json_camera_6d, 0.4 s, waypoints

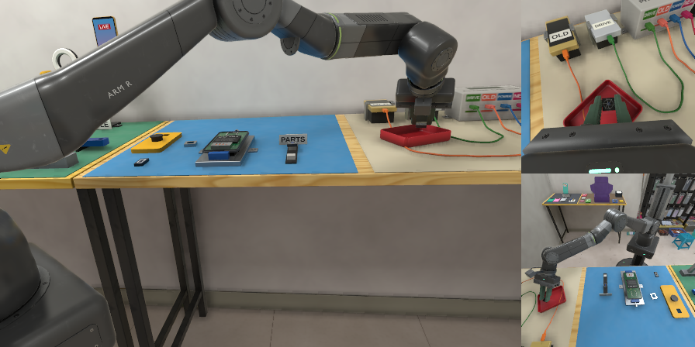R 386 -131 830, 33 44 84, 91 10 -41, 23. Camera 1100, -6 -94 -35
{"arm": {"position": [0.386, -0.131, 0.830], "rotation": [0.260, -0.894, 0.365, 0.906, 0.095, -0.411], "gripper": 0.023}}

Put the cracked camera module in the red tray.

{"arm": {"position": [0.387, -0.107, 0.839], "rotation": [0.260, -0.894, 0.366, 0.907, 0.095, -0.411], "gripper": 0.038}}
